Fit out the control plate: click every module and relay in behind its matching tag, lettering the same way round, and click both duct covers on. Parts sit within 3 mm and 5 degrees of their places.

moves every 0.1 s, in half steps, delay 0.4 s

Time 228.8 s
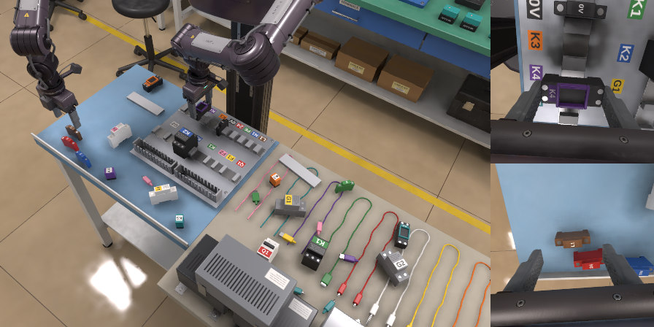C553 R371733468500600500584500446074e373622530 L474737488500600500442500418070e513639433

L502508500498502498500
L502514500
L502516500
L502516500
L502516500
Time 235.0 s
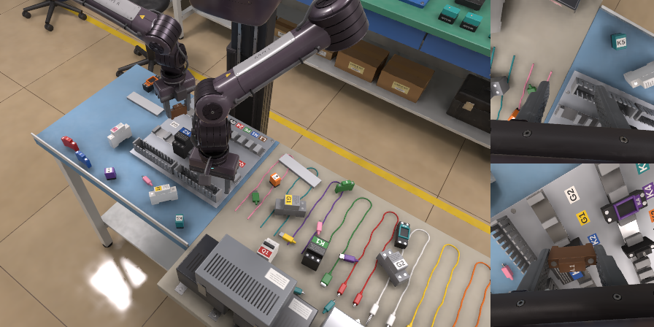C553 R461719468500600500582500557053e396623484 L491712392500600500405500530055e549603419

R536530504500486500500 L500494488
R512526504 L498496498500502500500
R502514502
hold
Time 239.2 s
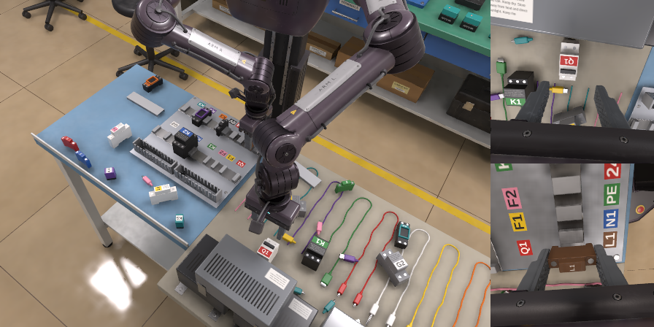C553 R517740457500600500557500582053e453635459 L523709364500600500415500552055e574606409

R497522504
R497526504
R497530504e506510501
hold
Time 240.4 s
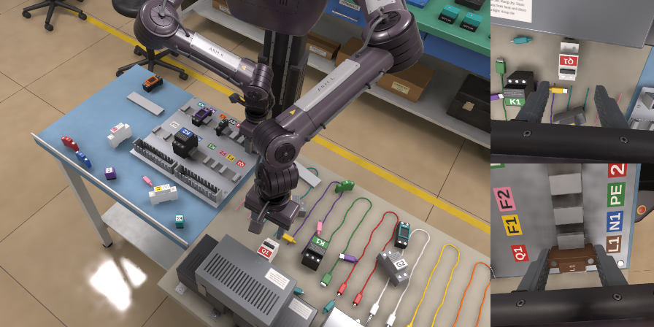C553 R518744457500600500557500582053e454637459 L523709364500600500415500552055e574607409

hold
R497496504500500500514 L506512501
L511528498
L508544499
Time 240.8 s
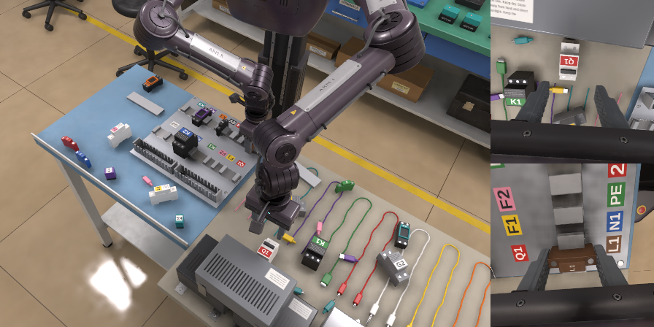C553 R518744457500600500557500582053e454637460 L523709364500600500415500552055e574606409

L502558502
L499564504e480556501
L499566504e481560505
L501566504
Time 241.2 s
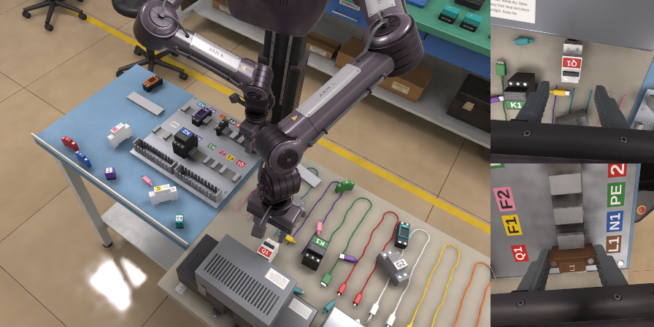C553 R518744457500600500557500582053e454637460 L525713363500600500415500552055e574608409

L500562502
L500552502
L499540504
L499524504
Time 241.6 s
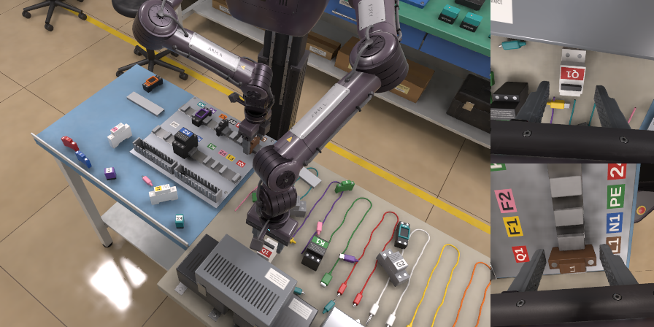C553 R517744457500600500557500582067e454637460 L524728363500600500415500552055e571619409

L499512504498500500460
L499502504500500500460
L501500504500500500460
L501498504500500500460
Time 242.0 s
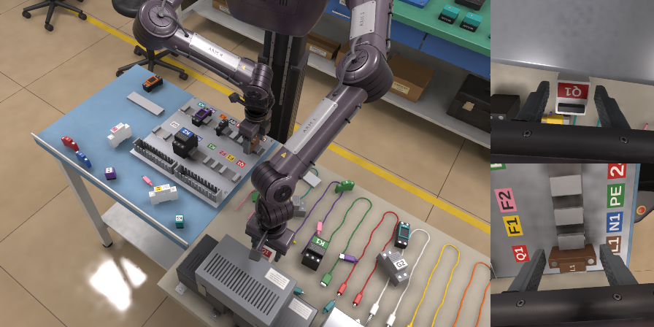C553 R517744457500600500557500582067e454636460 L525739363500600500415500552055e566627411

L501498504500500500461
hold
R500496502 L499494504
R500486502 L499484504
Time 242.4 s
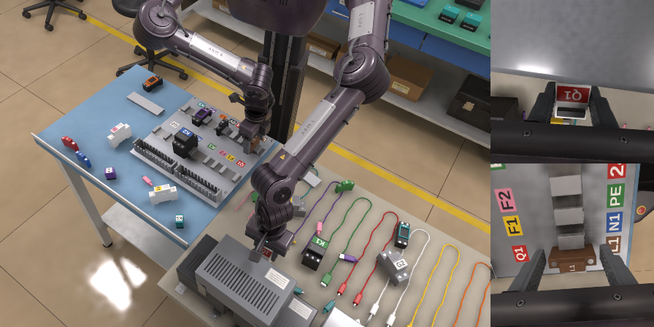C553 R517744457500600500557500582067e454637459 L525740363500600500415500552035e566629411

R498472502 L499466504
R493452503 L499444506500498500500
R485436504500496500500e476458498 L498424510500490500500
R460432499500486500500e457446505 L492416527500470500500
R434438495500478500500e432442517 L485420544500448500500
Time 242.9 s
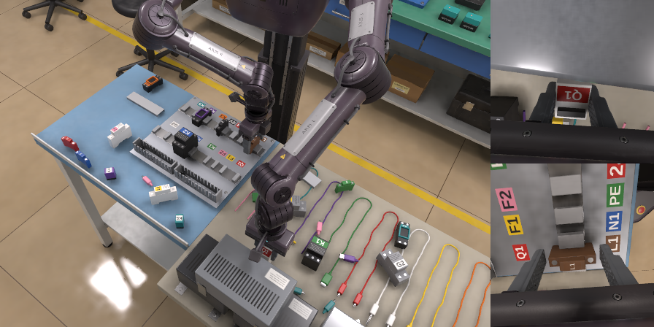C553 R518742457500600500557500582067e454636459 L524739363500600500415500552036e566628411

R414456492498472498500e420442532 L479442555500434500500
R402474490499470496500 L476464559500428500500
R398488490499468496500 L478484559500426500500
R401496488499466496500 L479494557502426500500
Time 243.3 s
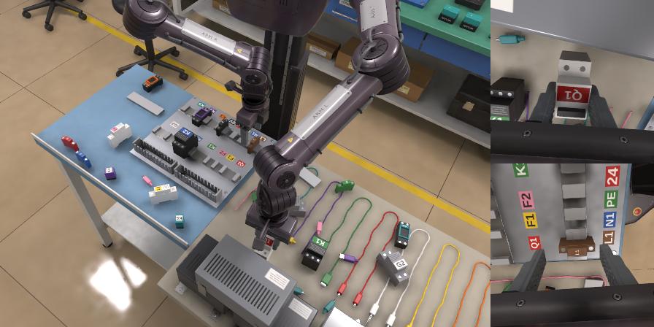C553 R513730457500600500553500585067e448627459 L524725365500600500409500543036e573618409

R400502490499466496500 L480500560502426500500e496518499
R400504490499466496500 L480502560500424500500e496518501
R400504490499466496500e444494570 L480502558500426500500e490520500
R398504490498466498500e448514573 L480504558500426500500
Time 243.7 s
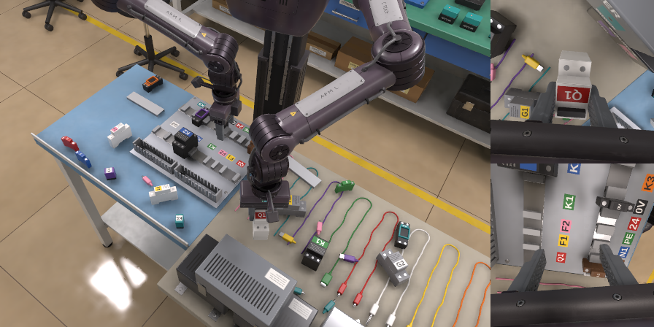C553 R492723454503600499533500595067e429616469 L519716377500600499400500490036e580617409

R398506491498466498500e459514566 L478504559500426500500
R400506490501466496500e468512558 L478504559502426500500e482510501
R401506488501466496500e478510547 L480504558502424500500e476502500
R400506490501466496500 L480504558500424500500e476498500
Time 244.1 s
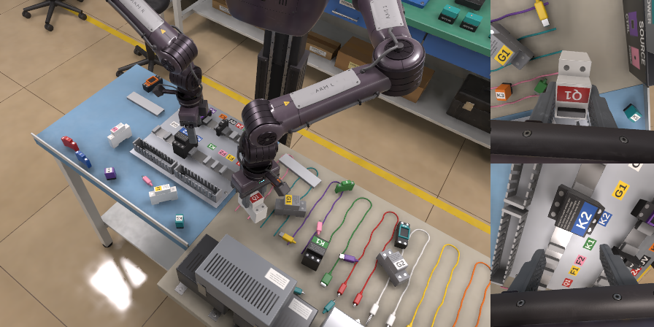C553 R470724451507600500507500600067e414612485 L514717390500600500422500438036e581621409

R400504490501466496500 L480504558500426500500e475508502
R401502488501466496500 L480504558500426502500e473504502
R400504490500466498500e500508500 L482504558500424500500e473504502
R400504490500466498500e503516494 L481504556500424500500e467502503
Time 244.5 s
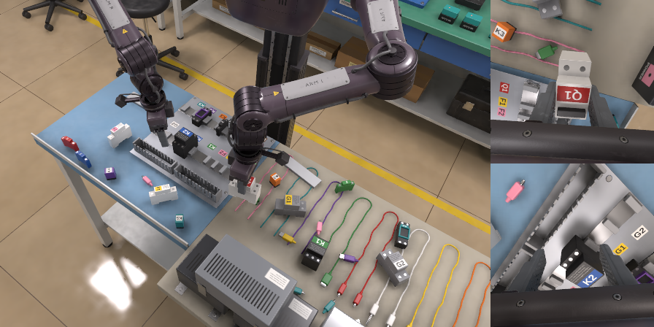C553 R447725448510600502481500598067e406615499 L509718402500600500468500405036e578623409

R402504492503466496500e507518483 L480506558502426500500e469506505
R402504490503466496500e513516468 L483508556500428502500e472522508
R402504490502466498500e519518457 L486518550500436502500e476532508
R405502489502468498500e527526448 L490530539502446500500e478534511
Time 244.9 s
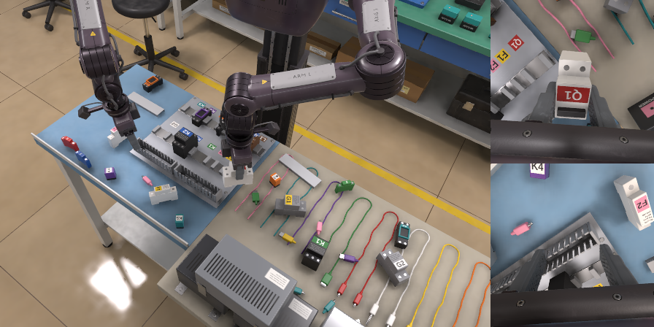C553 R424727446512599505457500590067e405614502 L504719415500600499525499403036e573624409

R416506492502472498500e531536444 L494532523502466500500
R434512493502476498500e540542440 L498528512500486502500
R458516497504484499500 L501516504
R482516499502492500500
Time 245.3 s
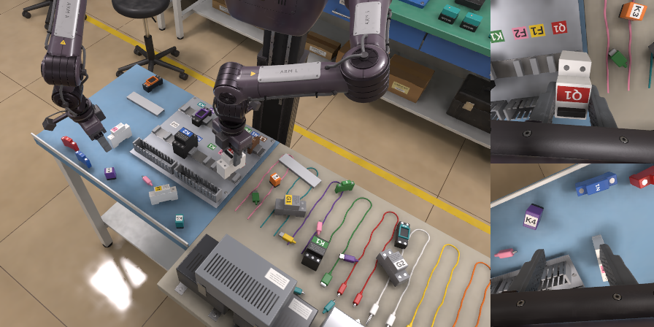C553 R401728443513599510435501576067e407617497 L500723427500600499571500430036e567628411

R496510501 L504496501500500500500
L504496503
hold
hold
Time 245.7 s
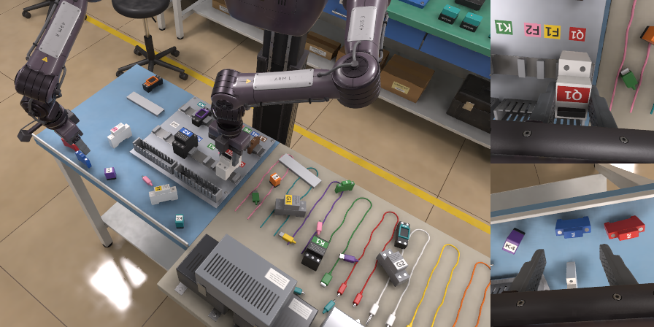C553 R386731442514598516423501563067e414625486 L498729430500600500582500442036e565633412

hold
hold
R508496503 L504498501
R510494504 L506498499
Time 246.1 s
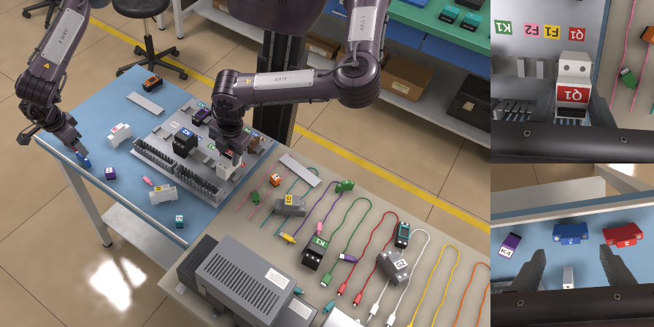C553 R385733441513598516422500562067e416627484 L499729430500600500582500442036e565633412

L508498499
hold
R506496503
hold
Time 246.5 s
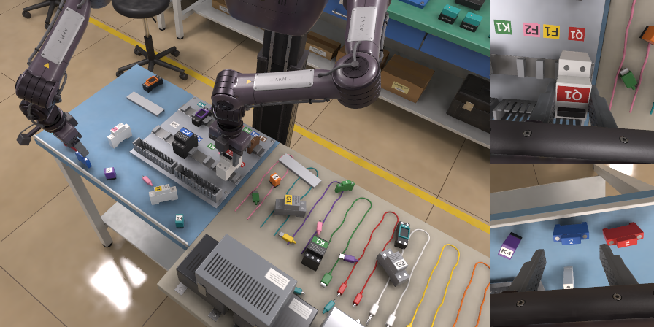C553 R385733441513598516422500562067e415627484 L499729430500600500582500442036e565633412

hold
L500504502
L500512502
L502516502
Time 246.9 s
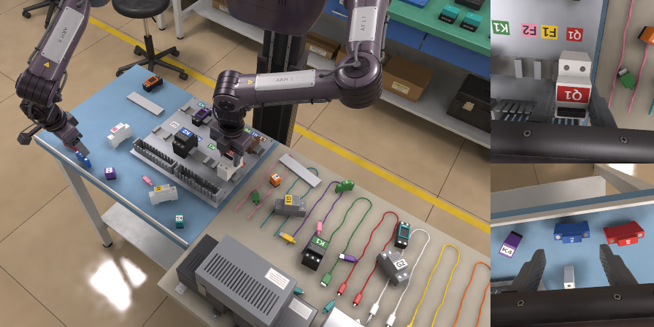C553 R386732441513598516422500562067e415626485 L499729430500600500582500442036e566633412

L502516502
L502516500
L502518500
L502518502
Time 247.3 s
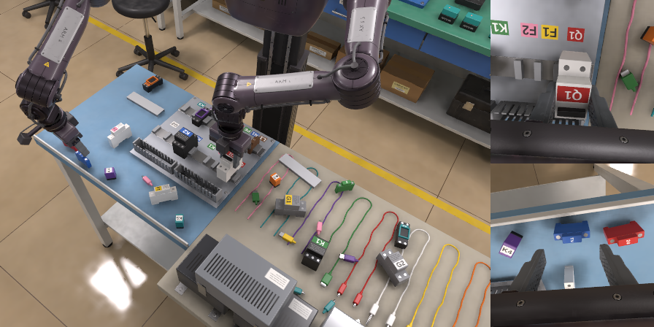C553 R386732441513598516422500562067e415626485 L499731430500600500582500442036e565634412

L504518501
L502518500
L502522500
L502528500
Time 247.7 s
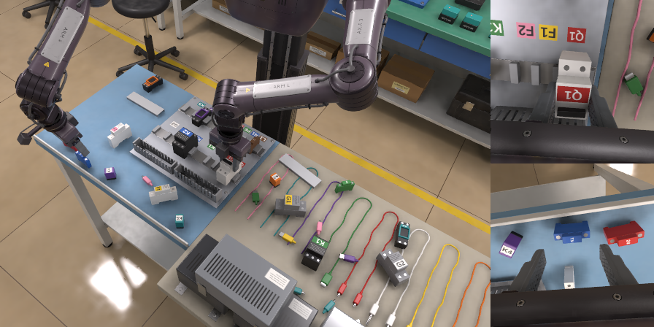C553 R386732441513598516422500562067e415626485 L499735430500600500582500442036e565636413

L502530500
L502530500
hold
L502520500
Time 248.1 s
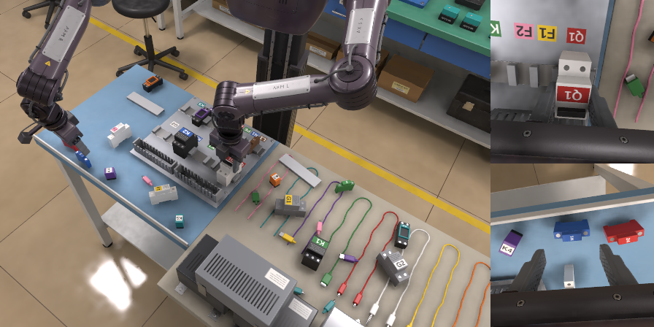C553 R386732442513598515422500562067e415626485 L499737430500600500582500442036e564637414

L502508500
L502500500
L502494500
R503496505500500500500 Le492492499
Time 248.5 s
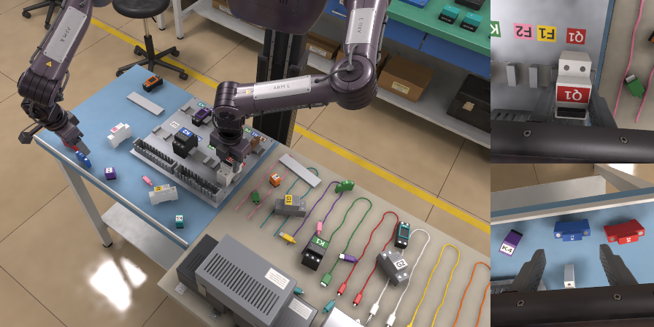C553 R386732442513598515422500562067e416627484 L499737430500600500582500442036e564637414

R505496505
hold
hold
R506508503 L500492500500500500510
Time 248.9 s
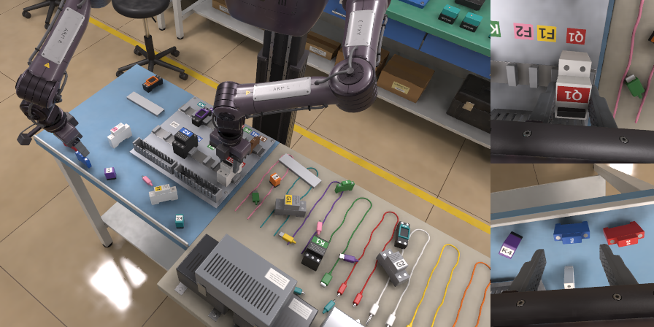C553 R385733441513598516422500562067e415627484 L499737430500600500582500442036e565638414

R505522505 L500494500500500500509
R505538505
R504548503500500500500
R506546503
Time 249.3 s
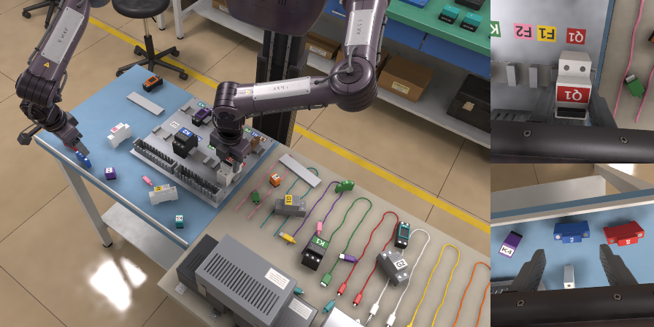C553 R386733441513598516422500562067e415626485 L499737430500600500582500442036e565637414

R506534503
R503520505
R505508505
R505502505
